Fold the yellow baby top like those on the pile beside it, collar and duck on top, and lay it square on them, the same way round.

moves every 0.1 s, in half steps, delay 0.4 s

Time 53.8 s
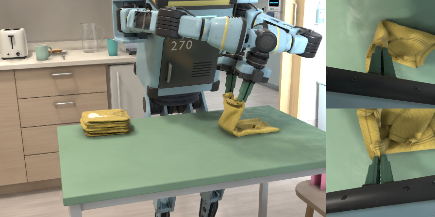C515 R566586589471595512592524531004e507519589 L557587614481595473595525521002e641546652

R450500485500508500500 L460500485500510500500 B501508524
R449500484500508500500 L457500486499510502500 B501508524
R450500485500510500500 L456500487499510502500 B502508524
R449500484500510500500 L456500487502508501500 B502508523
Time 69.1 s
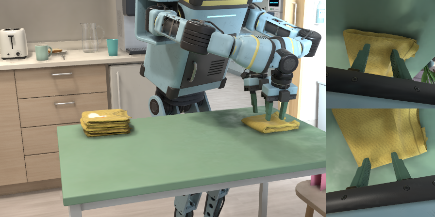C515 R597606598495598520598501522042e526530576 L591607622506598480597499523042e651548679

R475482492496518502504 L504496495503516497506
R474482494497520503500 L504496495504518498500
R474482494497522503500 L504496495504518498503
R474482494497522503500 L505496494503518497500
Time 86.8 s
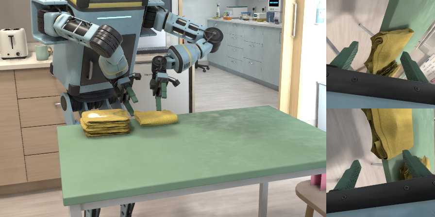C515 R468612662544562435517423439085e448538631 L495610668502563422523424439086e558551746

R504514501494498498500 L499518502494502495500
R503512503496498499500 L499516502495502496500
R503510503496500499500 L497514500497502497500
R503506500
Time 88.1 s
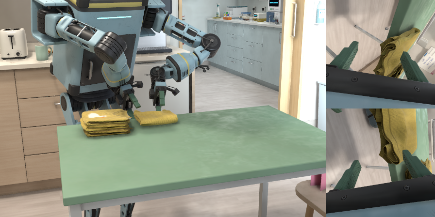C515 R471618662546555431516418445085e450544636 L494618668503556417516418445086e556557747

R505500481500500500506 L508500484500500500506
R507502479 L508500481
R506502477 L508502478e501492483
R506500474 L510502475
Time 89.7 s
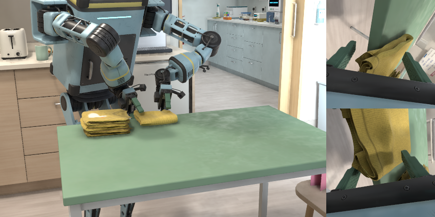C515 R475617646546555431516418445080e445535627 L499617652503556418516418445091e556553738

R499492504500500500494 L499492504498500499495
R499494504 L499494504
R499494504500500500496 L497494503500500500495
R500494503 L497494503
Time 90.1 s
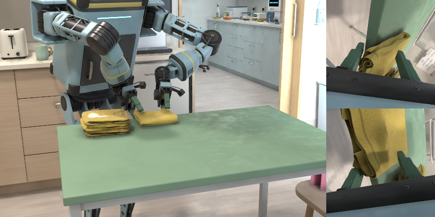C515 R474615647546556431516418445065e445534626 L499615653503556418516418445065e556552738

R500496503 L500496503
R499496502 L500498503
R499498502 L500498503
R499498502 L499498502
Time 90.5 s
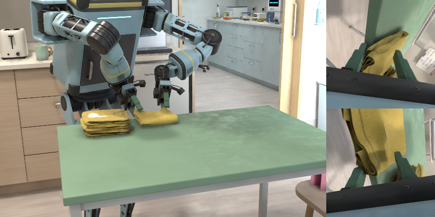C515 R474613648546556431516418445055e445533626 L499613654504556417516418445055e557551738

hold
R500500500
hold
hold
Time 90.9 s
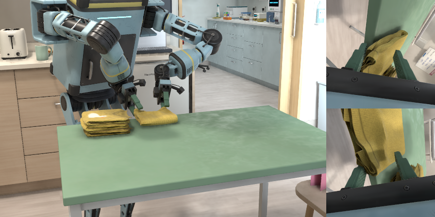C515 R474613648546556431516418445055e445533627 L499613654503556417516418445055e557551739

R500502500 L500502500
R499504502500500500492 L500504503500500500492
R499506504 L499506504
R498506506500500500491 L498506506500500500489
R498506506 L498508506
R498508506500500500491 L501508506500500500491
R501508506 L501506506
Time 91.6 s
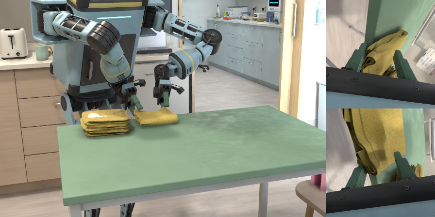C515 R474613649546556431516418445047e445534627 L499613655504556417516418445047e557552739

R501506506500500500492 L498506506500500500491
R499506504e506502508 L498506506
R499506504500500500493 L499506504500500500494
R499504504 L499506504
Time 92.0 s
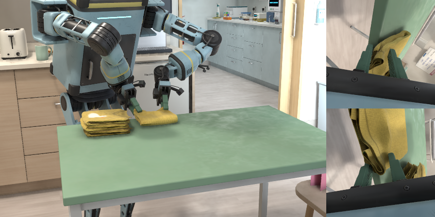C515 R474615650546556431516418445029e446536628 L499615656504556417516418445029e557553740

R499504504500500500497 L500504503500500500497
L499502502
hold
L500502500
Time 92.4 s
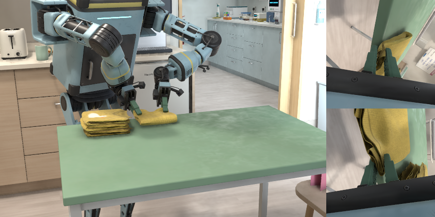C515 R474616651546555431516418445015e447536629 L498616657503556417516418445015e556554741

R500502500502500501494 L500502500502500501494
R500502500502500501494 L500502500502500501494
hold
hold
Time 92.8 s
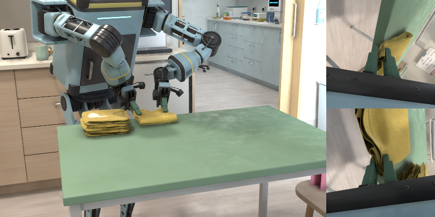C515 R474616651546555431515418445012e447537630 L498617657503556417516418445012e556554741

hold
hold
hold
hold
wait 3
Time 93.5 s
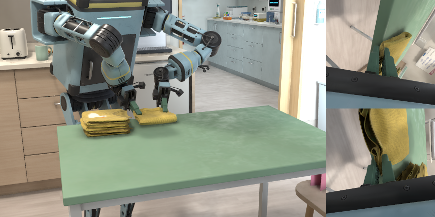C515 R474616651546555430515418445008e447537630 L498616657503555417516418446007e556554741

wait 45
R499496502 L500496500503500500500
R497486500 L500488500
R500478497503500500500 L501478498e506478492
R503472497503500500500 L500472497
R501470496 L499468494502500501500
R502468494502500501500 L501470496504500501500
R504466493506500502500 L502466491506500502500
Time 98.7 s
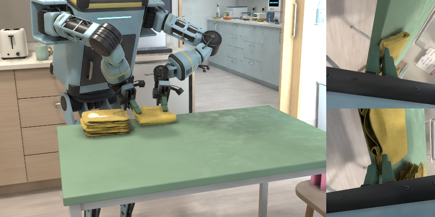C515 R473613651546556431516418445007e447534628 L498614657504556417516418445007e557552740

R502466491510500503500 L502466491510500503500
R503466487513500503500 L503464487512500505500
R504466485513500503500 L503464484513500503500
R506466484515500504500 L504466483515500504500e504448473
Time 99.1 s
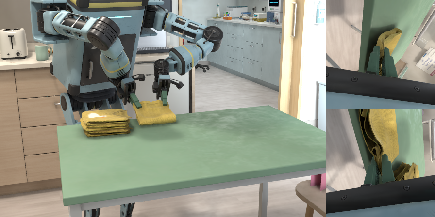C515 R474606650546558433516420442007e445527625 L499606656503559419516420443007e559546739

R505468481515502504500 L505468481515500504500e504444473
R505470478519502505500 L505470481519500505500
R505472478523500506500 L504470480522502508500
R505472478525500508500 L506470477525500508500
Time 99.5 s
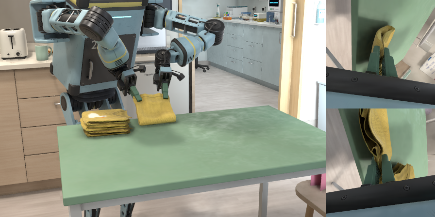C515 R475598647544566439519427435007e438518618 L499599653501566425518426435007e560537734

R506476477526500509500 L506474477526500509500
R508476475528500507500 L505476475526500509500
R507476472528500507500 L506476474526500509500
R509480471526500506500e440472479 L507480472528500507500
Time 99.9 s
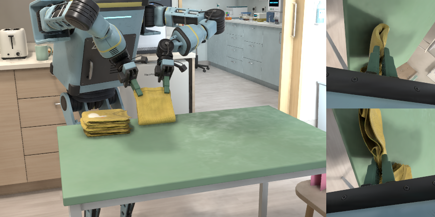C515 R476592642541576450521439424007e427508610 L501592648498577437521438424007e560523728

R508482468525500508500e446474484 L509482471528500507500e477458462
R508484468526500509500e449482486 L510484469526500509500e475466464
R510484466528500507500 L511482468526500509500
R507486469526500506500 L507484472526500509500
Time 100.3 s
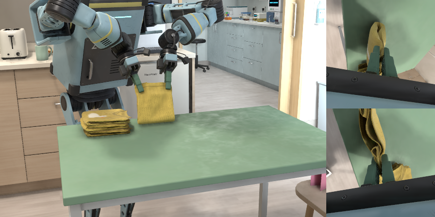C515 R478587636536587466524456413007e413501605 L502587642494588453524456414006e556512721

R505480475523500506500 L502480476524500509500
R502472481521500507500 L501474480521500507500
R500468484518500507500 L501470486517500504500
R499464486516500506500 L499466489515500504500
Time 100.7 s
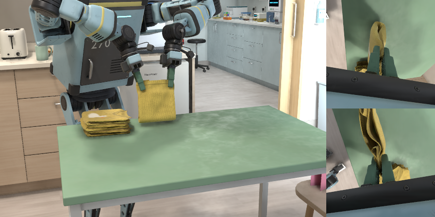C515 R480584630531594484526475407007e402499602 L504583635489595471526475407006e551507714

R500464487513500506500 L499464489515500504500
R499464489512500505500 L499462489515500504500
R498466490511500506500 L498464490512500505500
R495468491507502504500 L495468491506500502500e486486486
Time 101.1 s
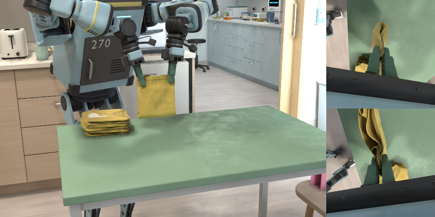C515 R480577626527596497527489404007e397497601 L504577632485598484527488404006e547506708

R492470491505502504500e489484504 L492470491504500501500e486482489
R491472492503500503500 L491472492504500501500e486484489
R489474494503500503500 L491474492
R491478495 L489478494502500501500
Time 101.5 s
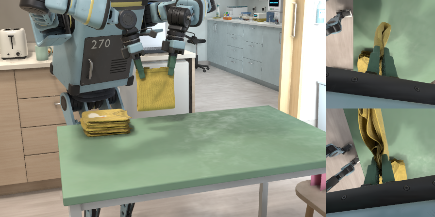C515 R479569623524597504527497404007e394496601 L504569629482598492527497404006e544504705

R493482496502500501500 L491482495
R494490498 L496488499503500500500
hold
L500500500500500500500
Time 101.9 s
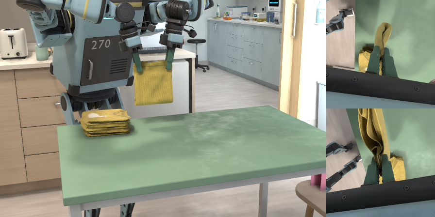C515 R477563622522597506527500404007e391493602 L502564628482598494527499404006e541501703

hold
hold
hold
hold
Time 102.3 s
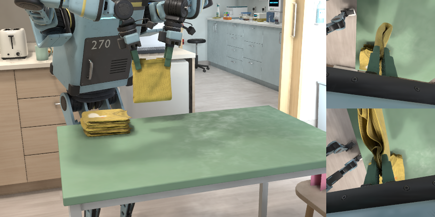C515 R477562622522597506527500404007e390493602 L501562628482598495527500404006e541501702

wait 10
R497498497502496501500 L496500499502496501500
R494498495502494501500 L490498500502494501500
R491498492502492501500 L487496500503492500500
R486496491502488501500 L486496501503488500500
R485496490504486501500 L483496502502486501500
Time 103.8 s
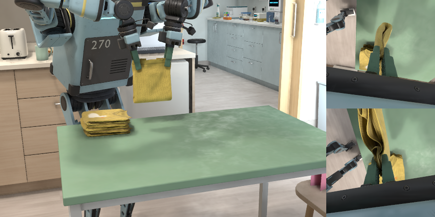C515 R476562621522597507528500404007e390493602 L501562628481598495528500404006e541501702

R486496489504486501500 L482496500503486503500
R485496487503484503500 L479496501504484501500
R483496486503484503500 L476496501504482501500
R481496485505482504500 L473496501503482503500
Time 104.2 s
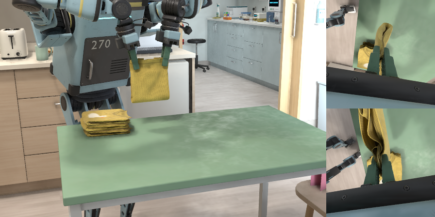C515 R474561620520597510536502407007e387495601 L498561628482598495536502407006e540500701

R480496486505480504500 L472496500505480504500
R480498483505478504500 L470496501505478504500e485486490
R480498483505476504500 L467496502505478504500
R480496483506476505500 L466498500505478504500
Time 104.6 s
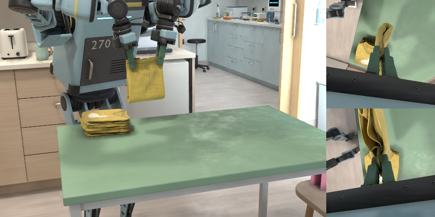C515 R470560617517597515547505412007e384497600 L493560628481598495547505412006e538498700

R477500484506476505500 L463502501506476505500
R478498482505474507500 L462498499506472505500
R477500484505472507500 L460498498506472505500
R477500484506472508500 L459500500506472508500
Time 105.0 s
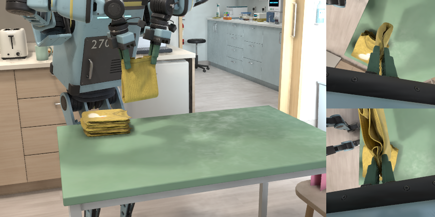C515 R466560613511597521561510422007e383498600 L486560628479598495561509421006e535496698

R476502482506472508500 L457500498506472508500e482492488
R477502481505470509500e510500500 L453500497506472508500e480488489
R476502482505470509500 L453500497505470509500
R477498484505470509500 L453500497505470509500
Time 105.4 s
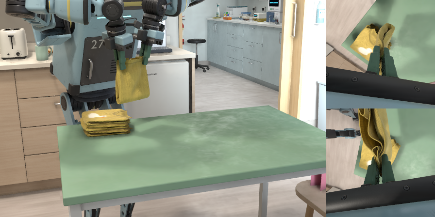C515 R461560609502596526575516436007e383500599 L477560628476597495576515436006e532495696

R479504485504470511500 L454504496505470509500
R480502483504470511500 L455504494504470511500
R480502486503470513500 L455502494504470511500
R483502489503470513500 L458502494504472511500
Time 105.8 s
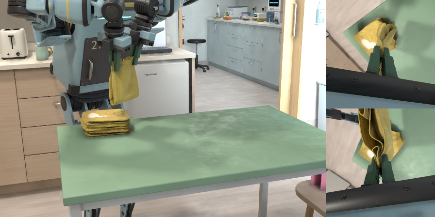C515 R456560605490595530586523455007e385501599 L467560628471596494586523455006e528494693

R485502490503472513500 L460502495501472511500e487492494
R485504490501474511500 L463504495501472511500e488488498
R486506491501476511500 L465504495501474511500e487488497
R488508493501476511500 L465506495501476511500e488494495
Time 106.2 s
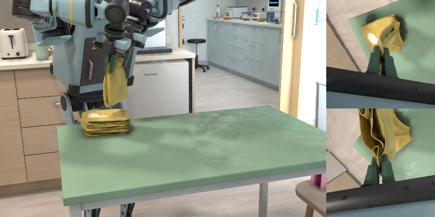C515 R452560602476593528592531476007e389502599 L457561627466593490592531476006e524494691

R489510494501476511500e522490505 L467510493501478511500
R489506494500478510500e522478508 L469508493498478512500
R491506495498478512500 L473508496498480512500
R493506496498480512500 L474506497500482510500
